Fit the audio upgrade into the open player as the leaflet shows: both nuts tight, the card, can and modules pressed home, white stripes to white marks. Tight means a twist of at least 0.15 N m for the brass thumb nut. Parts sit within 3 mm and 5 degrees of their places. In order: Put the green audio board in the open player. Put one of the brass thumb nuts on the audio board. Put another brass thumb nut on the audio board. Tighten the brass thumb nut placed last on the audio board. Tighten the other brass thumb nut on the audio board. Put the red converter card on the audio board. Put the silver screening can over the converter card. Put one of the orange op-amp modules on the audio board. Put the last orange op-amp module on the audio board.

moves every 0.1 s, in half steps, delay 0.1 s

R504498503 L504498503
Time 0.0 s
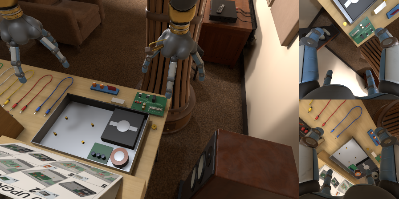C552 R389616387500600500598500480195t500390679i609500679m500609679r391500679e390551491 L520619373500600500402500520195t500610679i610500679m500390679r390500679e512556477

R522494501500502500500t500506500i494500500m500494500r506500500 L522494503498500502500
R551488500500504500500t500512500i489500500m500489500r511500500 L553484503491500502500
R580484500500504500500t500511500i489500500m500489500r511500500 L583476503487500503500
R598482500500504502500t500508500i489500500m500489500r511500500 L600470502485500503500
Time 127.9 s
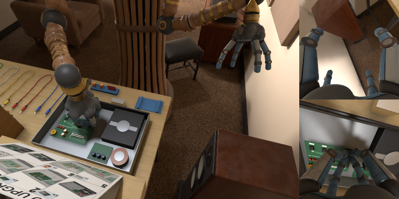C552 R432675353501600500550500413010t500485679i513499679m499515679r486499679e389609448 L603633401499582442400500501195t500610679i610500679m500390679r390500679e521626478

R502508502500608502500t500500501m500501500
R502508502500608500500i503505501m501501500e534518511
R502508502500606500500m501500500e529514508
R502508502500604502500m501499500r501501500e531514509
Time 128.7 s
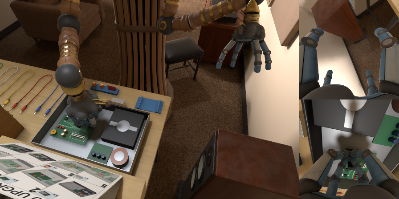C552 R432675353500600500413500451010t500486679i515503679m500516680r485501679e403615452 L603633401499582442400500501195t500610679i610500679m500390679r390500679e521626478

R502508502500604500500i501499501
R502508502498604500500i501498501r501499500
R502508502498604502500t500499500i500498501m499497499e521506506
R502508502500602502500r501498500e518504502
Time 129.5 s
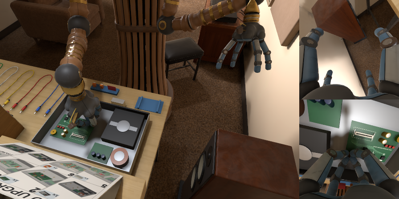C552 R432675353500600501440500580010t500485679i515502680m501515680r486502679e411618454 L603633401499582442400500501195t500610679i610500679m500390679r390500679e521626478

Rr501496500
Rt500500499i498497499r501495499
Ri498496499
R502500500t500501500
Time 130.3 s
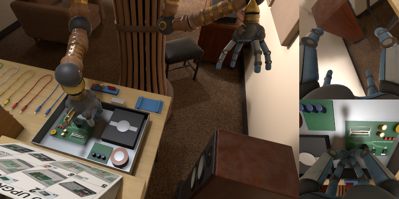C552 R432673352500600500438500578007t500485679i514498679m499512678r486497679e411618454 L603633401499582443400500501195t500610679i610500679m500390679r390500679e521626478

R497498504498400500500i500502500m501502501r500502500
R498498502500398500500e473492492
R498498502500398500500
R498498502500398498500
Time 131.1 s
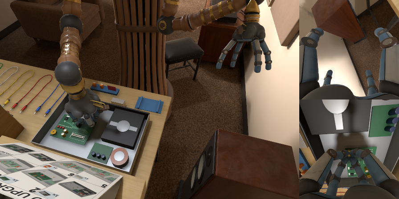C552 R432673353500600500420500440008t500486679i514500679m500514679r486500679e400615452 L603633401499582442400500501195t500610679i610500679m500390679r390500679e521626478

R500498502500398500500e466484485
R500500502500400498500
R498498502500398498500
R500498502502394500500
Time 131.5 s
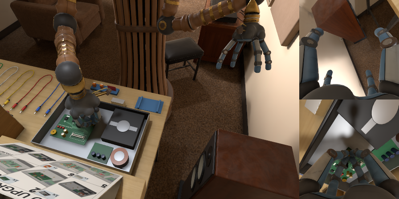C552 R432673353500600500485500401008t500486679i514500679m500514679r486500679e394612450 L603633401499582442400500501195t500610679i610500679m500390679r390500679e521626478

R500498502500394500500e464472478
R500498502500394500500
R500498502500394500500
R500498502500394498500
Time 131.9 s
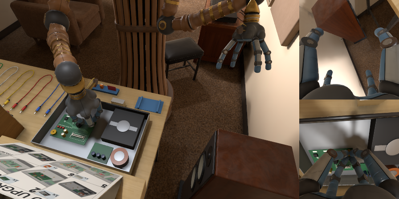C552 R432673353499600500561500421008t500486679i514500679m500514679r486500679e386607447 L603633401499582442400500501195t500610679i610500679m500390679r390500679e521626478

R500498502500394498500e464468476
R500498502500394500500
R498496502500394500500
R502496502500394500500
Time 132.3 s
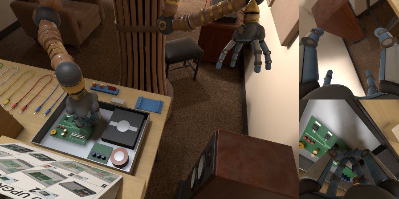C552 R432673353500600500600500490009t500486679i514500679m500514679r486500679e378600443 L603633401499582442400500501195t500610679i610500679m500390679r390500679e521626478

R500498502500394500500e471460472
R500498502500394498500
R500496502500396498500
R502498502500398500500
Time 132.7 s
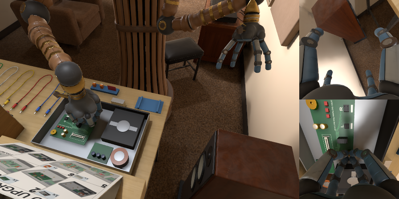C552 R432673353500600500576500565009t500486679i514500679m500514679r486500679e372592438 L603633401499582442400500501195t500610679i610500679m500390679r390500679e521626478

R500498502500398500500
R500498502500404498500e485460474
R500504502500438498500
R500512502500478500500
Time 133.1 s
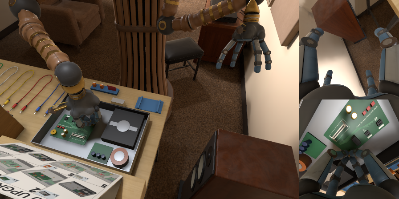C552 R432673353500600500513500599009t500486679i514500679m500514679r486500679e368585434 L603633401499582442400500501195t500610679i610500679m500390679r390500679e521626478

R502514502
R502510500
hold
Rt500499500m501500500
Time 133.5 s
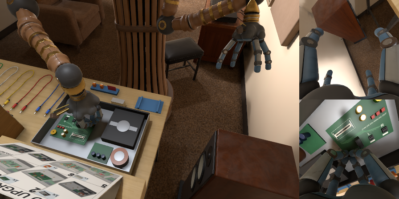C552 R432675353500600500509500600008t500486679i514500679m500514679r486500679e369585434 L603633401499582442400500501195t500610679i610500679m500390679r390500679e521626478

Rr499500500
hold
R500510502500504500500
R502510502500538500500r499500501
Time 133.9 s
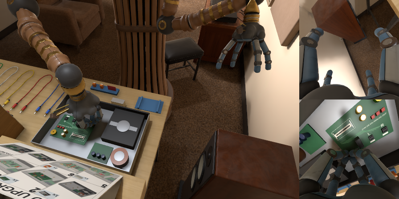C552 R432675353500600500509500600009t500486679i514500678m500514679r486500678e369585433 L603633401499582442400500501195t500610679i610500679m500390679r390500679e521626478

R502510502498580500500
R502510502498600500500i500501501
R502510502500604500500r499499501
R502510502500604500500e527536518
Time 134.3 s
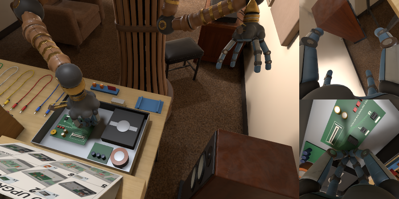C552 R432675353500600500554500584009t500485679i514499679m501514679r486501679e372590437 L603633401499582442400500501195t500610679i610500679m500390679r390500679e521626478

R502510502500606500500e527536520
R502510502498608500500e532540521
R502510502500610500500i501502501e534538521
R502510502500610500500m500500501r499499501e537536520
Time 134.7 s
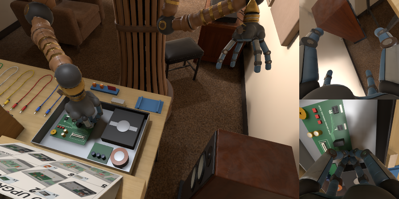C552 R432675353501600500599499510009t500485679i514499679m500514679r486500679e379600442 L603633401499582442400500501195t500610679i610500679m500390679r390500679e521626478

R502510502500608502500e539534518
R502510502500608502500t500501500i501503501m499500500e539532518
R502510502500610502500e539528516
R502510502500610502500m499501500r498500500e539526516
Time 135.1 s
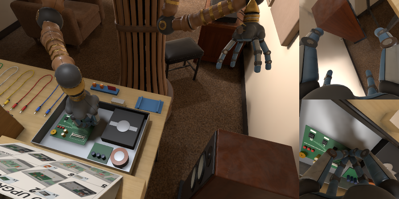C552 R432675353500600500576500435008t500485679i514499679m500513679r486500679e386606446 L603633401499582442400500501195t500610679i610500679m500390679r390500679e521626478

R502510502500608500500i501504500e538526516
R502510502500608500500i501504501m500501500e538524514
R502508502500610502500i502504501e536520514
R502508502500608502500i502504501e536518512
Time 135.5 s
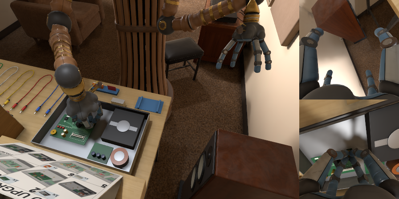C552 R432675353500600501505501400009t500486679i513499678m499514679r485499679e394611449 L603633401499582442400500501195t500610679i610500679m500390679r390500679e521626478

R502508502500604500500m501500500e534516511
R502508502498604500500r500501501e531514510
R501508504500604502500i503502501
R501508504500604500500i502501501
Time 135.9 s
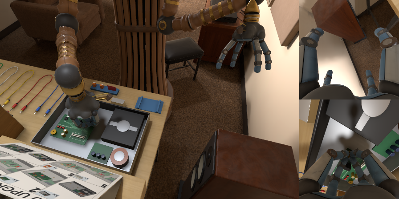C552 R432675353500600500432500426008t500487679i514502679m500514679r485501679e400614451 L603633401499582442400500501195t500610679i610500679m500390679r390500679e521626478

R502508502498604500500m500500501r500498501
R502508502498604502500t500499501i500500501
R501510504500604500500i499498500e523506505
R503510505500604500500t500499500i498498499r502494500e520506504
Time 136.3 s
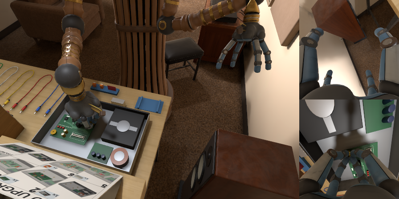C552 R432675352500600500400500495008t500487679i516502680m501514679r484505679e406616453 L603633401499582442400500501195t500610679i610500679m500390679r390500679e521626478

R503510505500604500500i498498499m498501500e522508505
R504510503498602500500m497501500r501493500e523508507
R504508503498568500500t500499501
Rt500498501i499500499r500491500
